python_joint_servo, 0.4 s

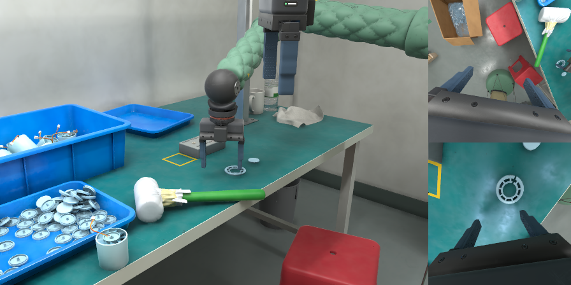R joints 101 46 -115 109 -88 71 -19, 733 -211 794, 0 0 -100, -99 17 0, 85. L joints 104 47 -84 113 105 -101 68, 681 169 1095, 0 0 -100, 0 -100 0, 110. Torso joints 556. Camera 811 760 1206, -6 -94 -34, -100 6 1
right.servo_j([1.769, 0.801, -2.014, 1.910, -1.544, 1.244, -0.325])
right.gripper.move(0.085)
left.servo_j([1.807, 0.812, -1.458, 1.972, 1.828, -1.764, 1.194])
left.gripper.move(0.110)
torso.move(0.556)

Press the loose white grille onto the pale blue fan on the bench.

right.servo_j([1.782, 0.855, -2.034, 1.963, -1.566, 1.229, -0.323])
left.servo_j([1.807, 0.813, -1.458, 1.973, 1.827, -1.764, 1.195])
